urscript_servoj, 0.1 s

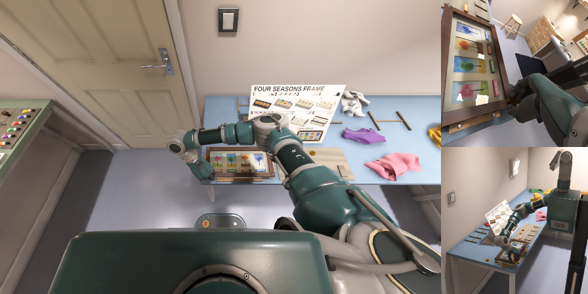R joints 62 1 -104 82 86 -103 -143, 330 63 834, -1 0 -100, -63 -78 0, 16, tips 16 32 123, 23 62 124, 6 64 124, -10 43 56, -22 42 51. Torso joints 792. Base. Head 0 62. Camera 118 -1 1494, 47 0 -88, 0 -100 0
servoj([1.0864, 0.0150, -1.8196, 1.4339, 1.4979, -1.7952, -2.4942])
rq_move(212)
set_thumb([0.016, 0.032, 0.123])
set_index([0.023, 0.062, 0.124])
set_middle([0.006, 0.064, 0.124])
set_ring([-0.010, 0.043, 0.056])
set_little([-0.022, 0.042, 0.051])
set_torso([0.792])
set_base([0.000, 0.000, 0.0000])
set_head([0.0006, 1.0812])

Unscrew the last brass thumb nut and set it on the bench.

servoj([1.0740, 0.0302, -1.7983, 1.4279, 1.5085, -1.7791, -2.4356])
rq_move(208)
set_thumb([0.016, 0.030, 0.123])
set_index([0.023, 0.064, 0.124])
set_middle([0.006, 0.065, 0.125])
set_ring([-0.010, 0.044, 0.056])
set_little([-0.021, 0.041, 0.051])
